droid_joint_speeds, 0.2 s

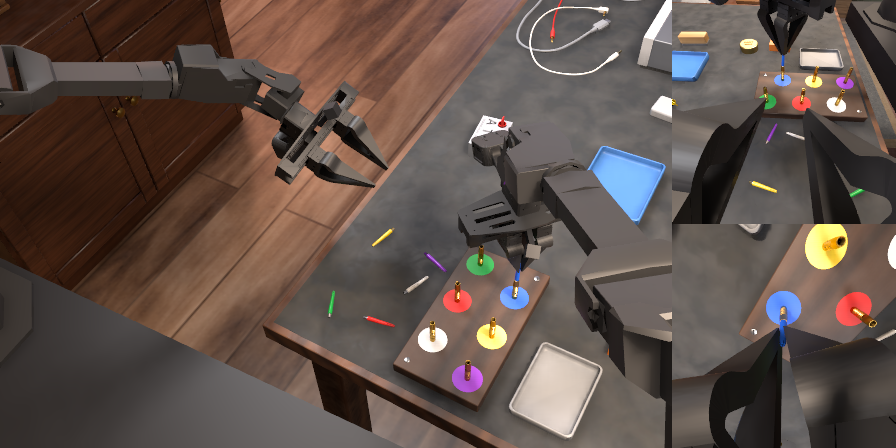R joints 36 26 84 0 70 -9, 440 -198 95, 0 -1 -100, -70 71 0, 3. L joints 36 31 82 73 49 68, 442 4 172, -2 -88 -47, -97 14 -22, 28. Camera -136 -346 853, 53 39 -75, 48 -87 -11

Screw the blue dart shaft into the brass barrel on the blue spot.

[-0.01, 0.00, 0.00, 0.01, 0.00, 1.99, 1.00, 0.00, 0.00, 0.00, 0.00, 0.00, 0.00, 0.57]
